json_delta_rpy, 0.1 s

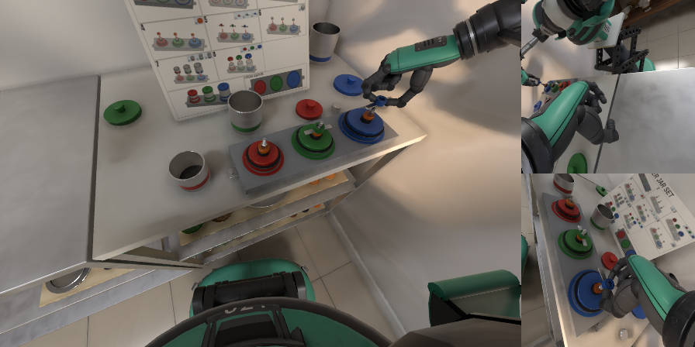R 478 -333 93, 0 1 -100, 52 86 1, 10, tips 18 29 107, 18 63 108, 6 45 63, -10 42 56, -22 41 51. L 381 392 111, 1 -1 -100, 59 81 0, 21, tips 16 -22 106, 17 -73 108, 6 -44 74, -9 -40 66, -21 -39 59. Base. Camera 182 -11 351, 49 -10 -87, -14 -99 4

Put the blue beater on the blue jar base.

{"right": {"position": {"x": -0.1, "y": -0.5, "z": -6.1}, "rotation": {"roll": -0.2, "pitch": 0.2, "yaw": 0.6}, "grip": 0.00}, "left": {"grip": 0.23}}
